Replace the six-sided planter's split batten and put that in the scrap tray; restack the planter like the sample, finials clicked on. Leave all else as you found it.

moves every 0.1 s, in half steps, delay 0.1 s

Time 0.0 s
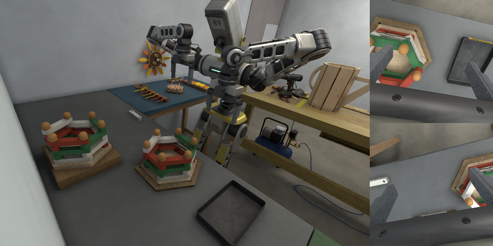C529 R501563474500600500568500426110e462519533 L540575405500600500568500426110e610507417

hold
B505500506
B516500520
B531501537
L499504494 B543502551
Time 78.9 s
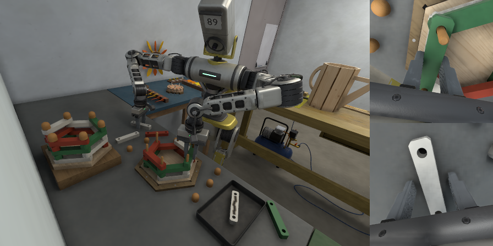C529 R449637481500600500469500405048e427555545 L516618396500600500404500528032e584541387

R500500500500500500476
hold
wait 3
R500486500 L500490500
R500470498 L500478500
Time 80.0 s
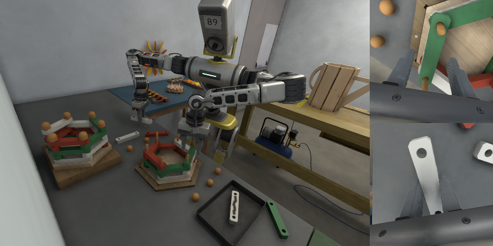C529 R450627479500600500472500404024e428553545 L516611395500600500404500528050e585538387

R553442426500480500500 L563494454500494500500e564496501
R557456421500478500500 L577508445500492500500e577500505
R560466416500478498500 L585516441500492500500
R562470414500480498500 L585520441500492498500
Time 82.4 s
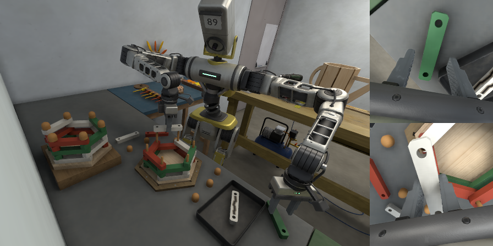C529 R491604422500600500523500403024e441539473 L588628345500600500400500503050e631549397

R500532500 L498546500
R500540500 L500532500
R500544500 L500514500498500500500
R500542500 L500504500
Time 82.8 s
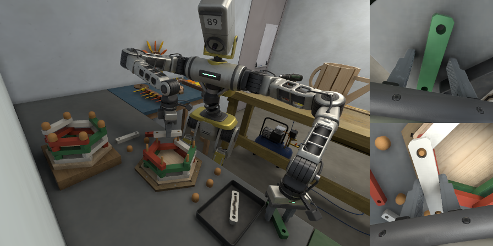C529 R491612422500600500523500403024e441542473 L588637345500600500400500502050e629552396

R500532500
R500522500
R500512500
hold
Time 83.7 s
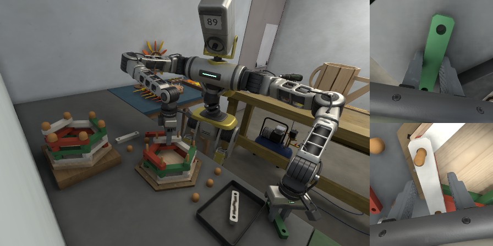C529 R491618422500600500523500403050e441547472 L588637345500600500400500503024e629553396

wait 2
R500490500 L500488500
R500478500 L500474500
R500462500 L500456500
R497454505 L497444503
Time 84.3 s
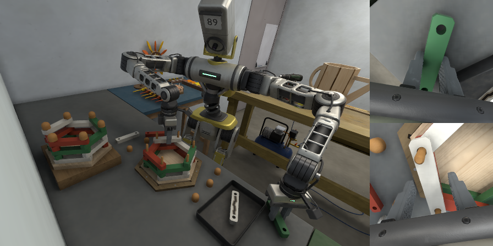C529 R491616422500600500523500403050e441545472 L588634345500600500400500503024e630552396

R489462523 L483432516500494500500
R480480548e473480541 L466426531500488500500e510474508
R468502575 L448436549502482500500
R460522594 L435452563502480500500
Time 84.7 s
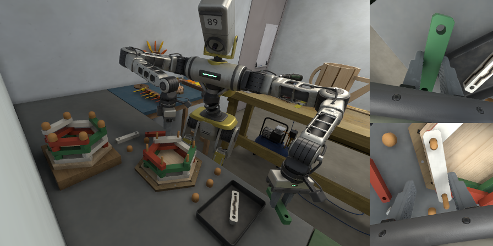C529 R489609427500600500523500403050e438541477 L584620348500600499400500498024e633548398

R457532598 L428466568502478500500
R459536598 L424474569500478500500
R461540595 L424478569500478500500e470478485
R465542586 L424478571500478502500e465478483
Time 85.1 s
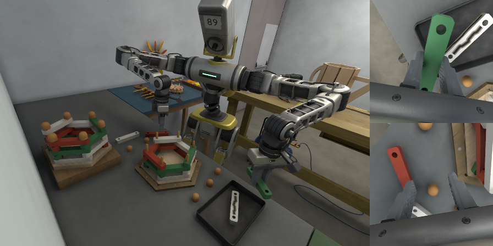C529 R480614448500600499523499403050e428544495 L569612362500600499402500482024e631545397

R477542559 L424478571502478501500e457476481
R490538527 L424480569502478500500
R496524509 L424480569500478500500
R498508500 L424480571500478502500
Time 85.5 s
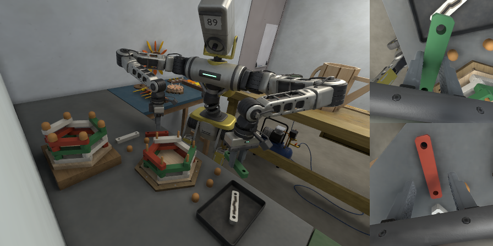C529 R475623461500600500523500403050e424549509 L553607377501600500406501467024e621539393

L424478571500478502500e435472484
L424478569502478500500e423468487
L424478569502478500500e418470491
R500500500 L424478569500478502500e417472497
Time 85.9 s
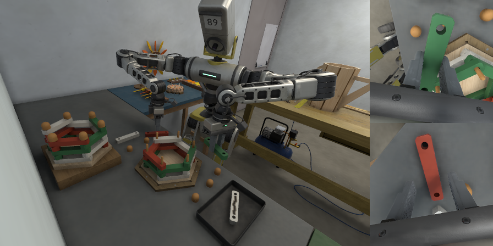C529 R475624461500600500523500403050e424549508 L536603393501600500412500452024e606534390

L424478571500478502500e414476502
L426480569500478500500e412476508
L431486563500480500500e417478513
R500500500 L442494552500482502500e431486514
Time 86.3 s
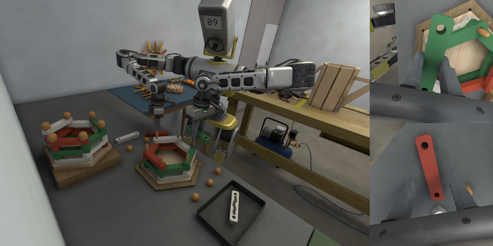C529 R475624461500600500523500403050e424549508 L520598408501600500421500438024e587528390

L463510533502488501500
L483522516
L495520505
hold
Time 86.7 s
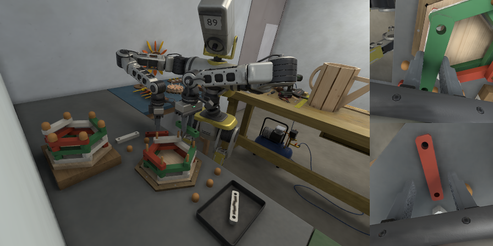C529 R475624461500600500523500403050e424549508 L511599416500600500427500431024e576527392

hold
hold
R500510500 L501512498
R498524500 L502526500
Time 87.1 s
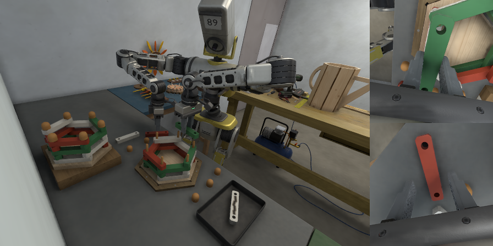C529 R475624461500600500523500403050e424549508 L511601416500600501427500431024e576528392

R498542500500502500500e502514489 L500530500
R498554500 L500526500
R500548500 L500532500498498500500
R500532500 L500538500
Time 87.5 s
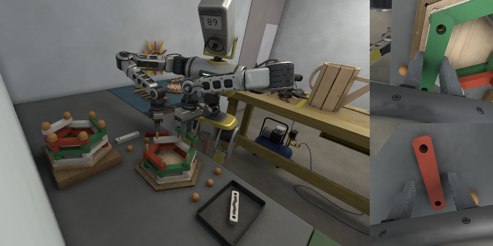C529 R474631461500600500522500403050e424553507 L511606416500600501427500431024e575530391

R500514500 L500534500
L500522500
L500512500
L500504500
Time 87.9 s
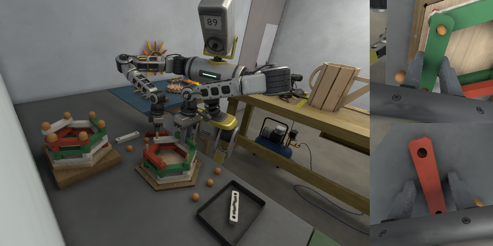C529 R474637461500600500522500403050e424555506 L511613416500600500428500431024e573534390

hold
R500500498
R500500498500500500460 L500500500500502500526
R500500500500500500460
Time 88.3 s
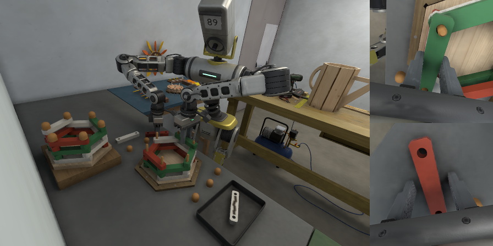C529 R474637461500600500522500403047e424555506 L511614416500600500428500431024e573534390

R500500500500500500468
hold
hold
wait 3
R500488500 L500490500e501486504
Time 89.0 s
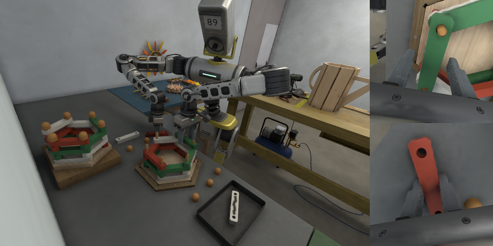C529 R474637461500600500522500403024e424555506 L511614416500600500427500431050e573534390

R500472500 L500476500
R500448500 L500462500
R501428498 L503454497
R505412486 L520458489
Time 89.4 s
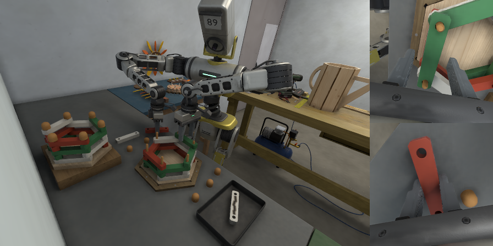C529 R474629461500600500522500403024e424552507 L511607416500600500427500431050e574531391

R509404475e506448490 L544468475
R515408458e513446468 L567484460
R521418440e519454448 L583498452
R525438422e527464430 L589510448500502500500
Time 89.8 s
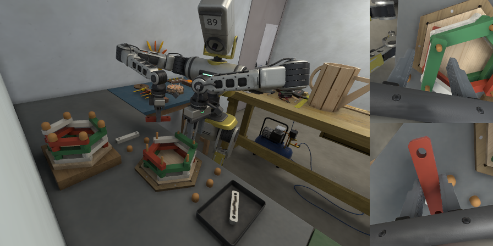C529 R477609454500600500522500403024e425542505 L522602410500600500427500431050e586528390

R529458411 L587518449
R533476402 L581534452
R534488400 L572554458e576532507
R534498398 L554574469500502498500
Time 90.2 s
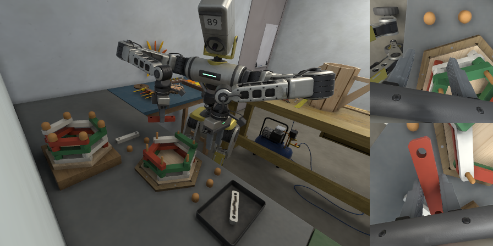C529 R482601437500600501522501403024e432536488 L538606400500600500427499432050e607533390

R534502398498498500500 L536582479
R532502398 L518568490500500500500
R532502400 L507546496
R532500400 L502522500500500500500
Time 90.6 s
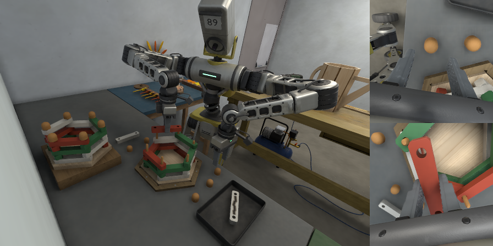C529 R491600412500600501523501403024e444537470 L547623395500600500426500433050e614541390

R532502398
R532502398
R529502403 L500500500
R522502425
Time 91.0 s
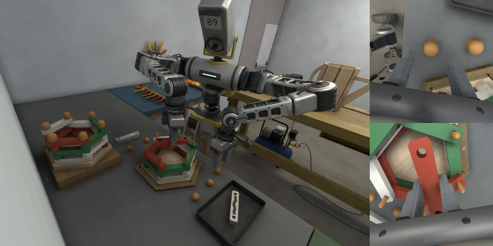C529 R498600391500600501523501403024e462541456 L547625395500600500426500433050e613543390

R513502452
R505502476498500500500
hold
R498500499
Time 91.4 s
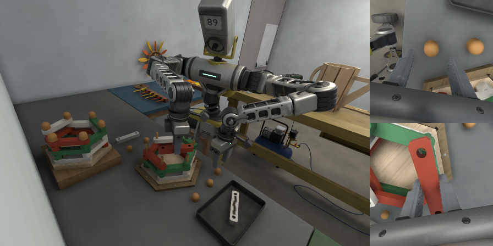C529 R501601382500600500523500403024e475544449 L547625395500600500426500433050e613543390

hold
R498502500 L500502500
R498514500 L500510500
R498526500 L500524500
R500528500 L498542500
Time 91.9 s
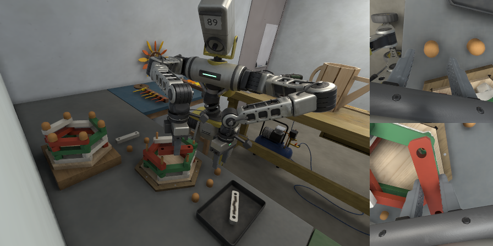C529 R501602382500600500523500403024e475545449 L547626395500600500426500433050e613543389

R500528500 L498554500
R500532500 L500546500
R500538500 L500530500e495526497
R500534500 L500516500
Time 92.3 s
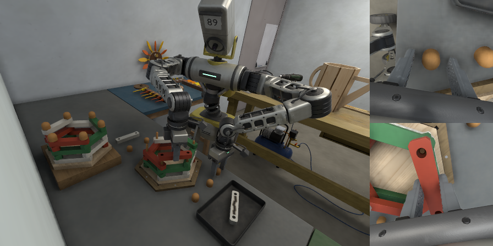C529 R500609382500600500523500403024e475548449 L547636395500600500426500433050e610547388

R500524500
hold
L500498500
hold
hold
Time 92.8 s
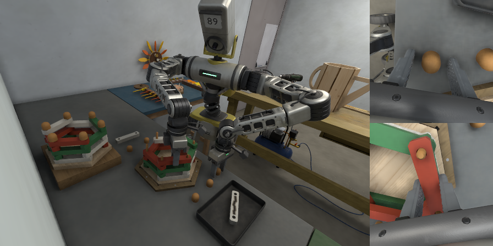C529 R500614382500600500523500403024e475551449 L547637395500600500426500433050e611550388

R500500500500500500526 L500500500500500500460
L500500500500500500460
L500500500500500500460
L500500500500500500490
L500500500500500500490
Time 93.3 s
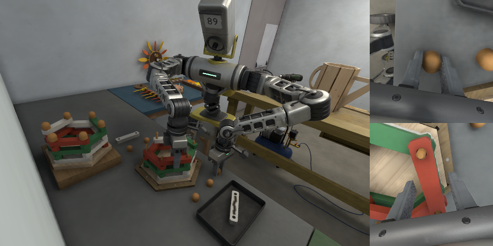C529 R500614382500600500523500403050e475551449 L547637395500600500426500433026e611550388

L500500500500500500490
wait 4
R500490500
R500478500
R500462500
R499454502
R484462518500496500500
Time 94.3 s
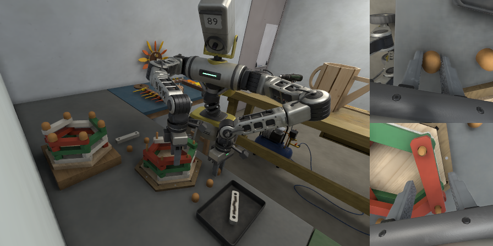C529 R501609382500600500523500403050e475548449 L547637395500600500426500433026e611550388

R465478537500492500500
R443496556500488500500
R432512571500484500500
R428522577500482500500e408492563
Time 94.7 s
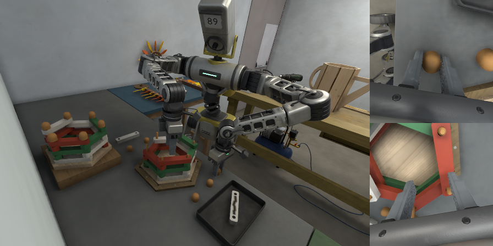C529 R495603387500600500527500404050e463544454 L547637395500600500426500433026e611550388

R428526578502482500500
R430528578502482500500
R429528576502482500500
R428530577502482500500
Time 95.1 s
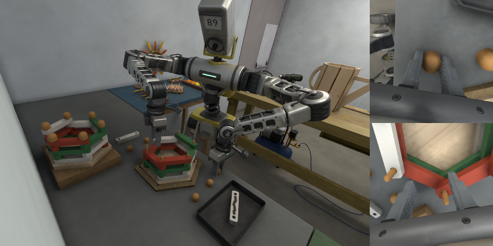C529 R478609406500600499541499409050e444543469 L547637395500600500426500433026e611550388

R429528576502484500500
R429528576500484500500
R429528576500482500500
R429528576502482500500e464506584
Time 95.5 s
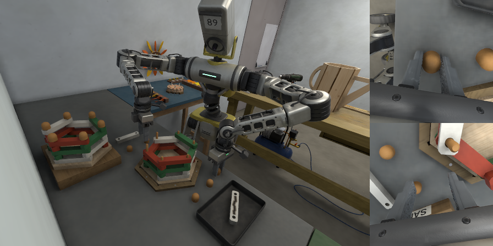C529 R462615422500600499553499415050e431546486 L547637395500600500426500433026e611550388

R428528577502484501500
R429528576500484502500
R432526571500484500500
R449520555500488500500
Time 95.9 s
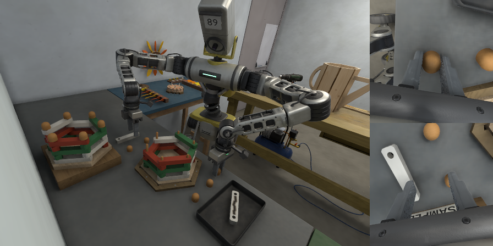C529 R447621439500600500563500423050e425548506 L547637395500600500426500433026e611550388

R467514536502492500500
R484508518
hold
hold
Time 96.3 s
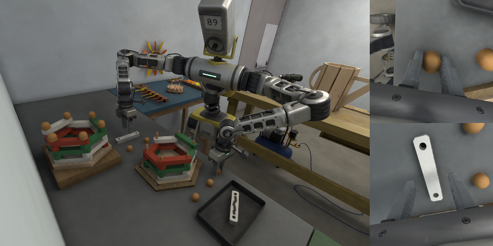C529 R439625448501600500568500427050e423550516 L547637395500600500426500433026e611550388

hold
R498510499
R498522500
R498542500500498500500
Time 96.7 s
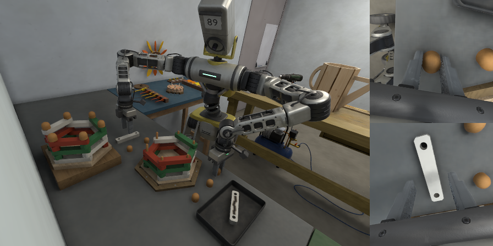C529 R439625448500600500568500427050e423551516 L547637395500600500426500433026e611550388

R498554500
R498548500
R500532502
R500514502
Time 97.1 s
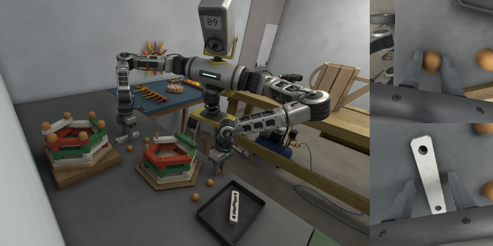C529 R438635448500600500569500428050e423554514 L547637395500600500426500433026e611550388

R500504500
hold
hold
R500500500498500500460
R500500500498500500460
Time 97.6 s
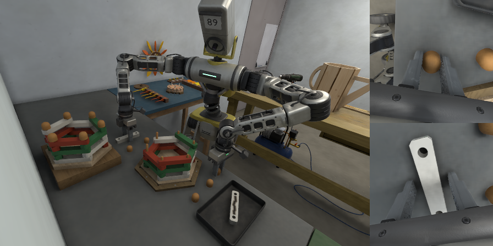C529 R438637448500600500569500428050e423555513 L547637395500600500426500433026e611550388

R500500500500500500460
R500500500502500500490
R500500500500500500490
R500500500500500500490
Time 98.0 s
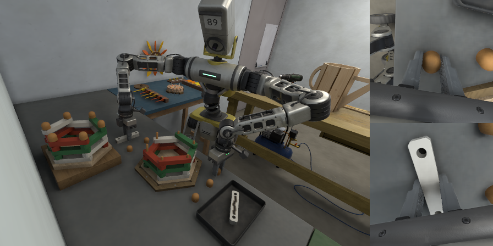C529 R438637448500600500569500428024e423555514 L547637395500600500426500433026e611550388

hold
hold
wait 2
R500486500e500488498
R503472497
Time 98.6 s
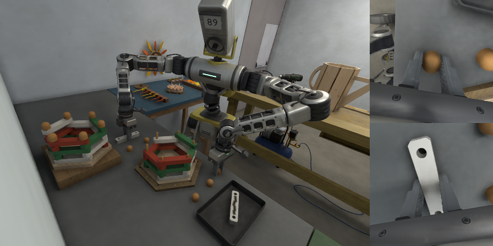C529 R438637448500600500569500428024e423555514 L547637395500600500426500433026e611550388

R515454484500494500500
R528442469500488500500
R544434451500482500500
R558436439500478500500
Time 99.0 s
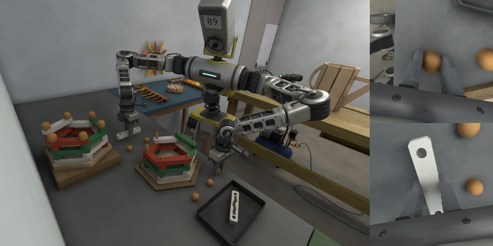C529 R442626444500600500573500432024e423551511 L547637395500600500426500433026e611550388

R562440432500476500500
R564442430500474500500e525470422
R564442432500474500500e531466423
R564442430500474500500
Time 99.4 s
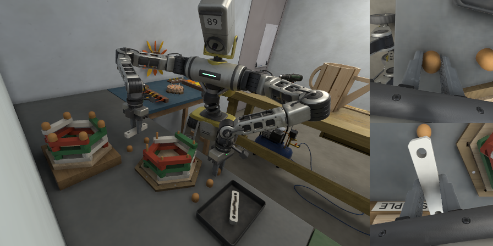C529 R456613429500600500585500447024e427546496 L547637395500600500426500433026e611550388

R564442430500474500500
R564444432500474500500
R558452439498478500500
R549466447498482500500
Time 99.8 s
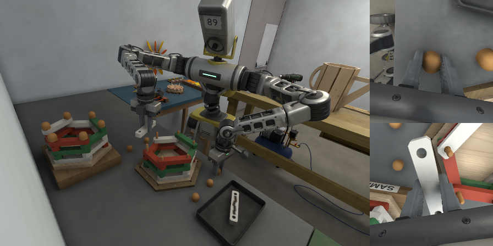C529 R470601414500600500593500464024e436540480 L547637395500600500426500433026e611550388

R531494466500488500500
R515518484500494500500
R503520495
hold
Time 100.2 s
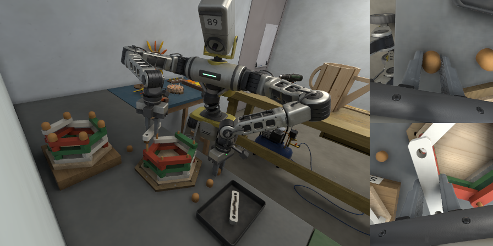C529 R476600408500600500596501471024e443540472 L547637395500600500426500433026e611550388

hold
R500514500
R500528500500498498500
R500530500
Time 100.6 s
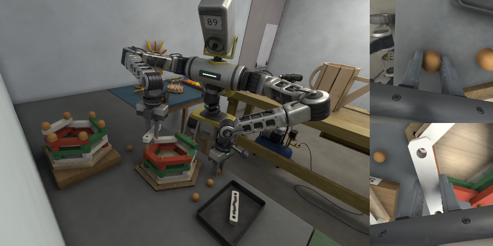C529 R476602408500600500596500471024e443540471 L547637395500600500426500433026e611550388

R498526500500500500500
R500532500
R500538500
R500534500
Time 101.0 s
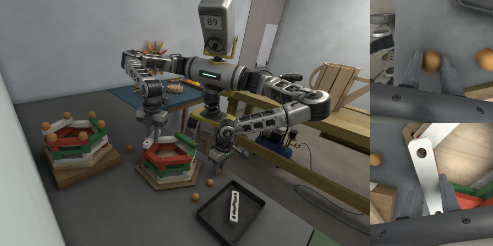C529 R476608408500600500596500472024e442544471 L547637395500600500426500433026e611550388

R500522500
R500512500
hold
hold
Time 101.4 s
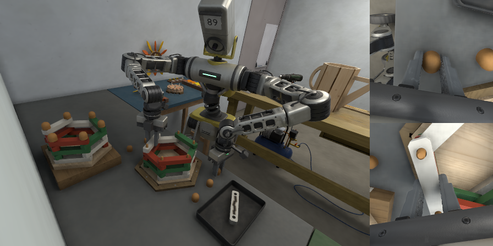C529 R476614408500600500596500472024e442547470 L547637395500600500426500433026e611550388

R500500500500500500526
hold
hold
hold
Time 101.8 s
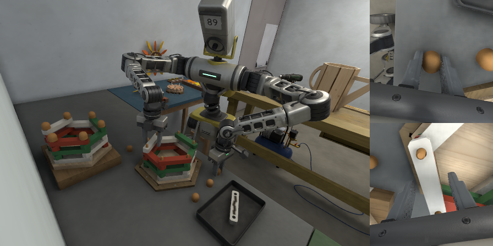C529 R476614408500600500596500472050e442547470 L547637395500600500426500433026e611550388

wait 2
R500490500 L500486500
R500478500 L498470499
R500462500 L491452498
R503454505e499472506 L480438494
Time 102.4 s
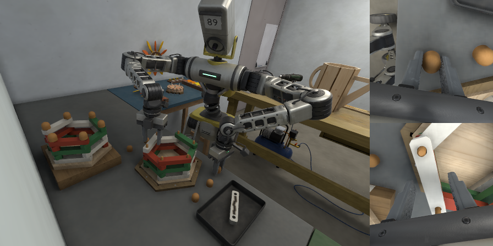C529 R476610408500600500596500472050e442546471 L546633395500600500426500433026e612549388

R514456523e495468514 L462430488
R528468549 L447428484e460462495
R544484572500502500500 L436430480
R553496588 L431432479
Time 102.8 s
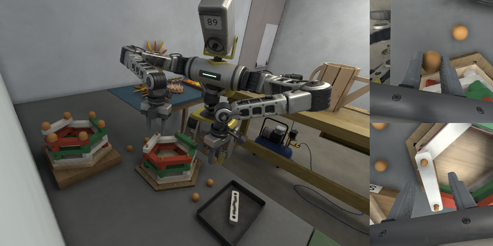C529 R480602415500600499596500472050e441540474 L538618392500600500426500433026e608542388

R557508595 L429436478
R559514593502502500500 L429440476
R556530590 L429442478
R550548583e500510498 L433446479
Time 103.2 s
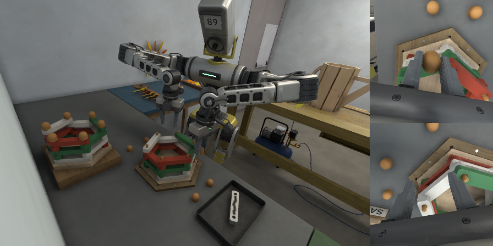C529 R493604435500600499596500470050e437538479 L522604387500600500426500433026e595537387

R540570567 L447460484
R529584545 L467476489e468488505
R516576525 L484490493e484490504
R506552509
